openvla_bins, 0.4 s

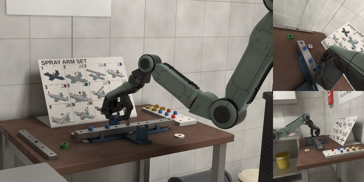R -77 116 1605, -3 98 19, -91 -11 40, 4, tips 22 40 128, 25 71 130, 8 54 76, -14 51 67. Base. Camera 487, 3 -98 -19

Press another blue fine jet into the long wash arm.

127 143 131 128 128 128 0 128 128 128 128 128 128 128 128 128 128 128 128 128 128 128
